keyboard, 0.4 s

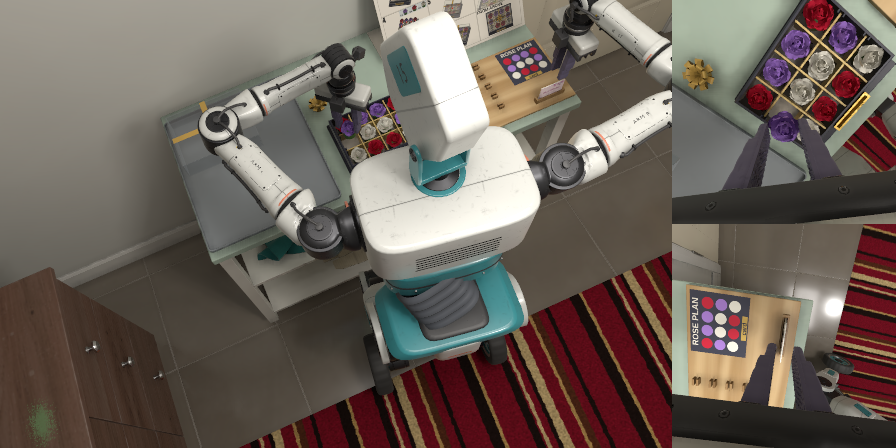R 432 1334 972, 0 100 0, 39 0 -92, 22. L -113 1344 851, 0 100 0, 93 0 -37, 40. Base. Camera 1461, -10 92 39, 99 11 0

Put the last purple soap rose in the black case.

L> f28 x4
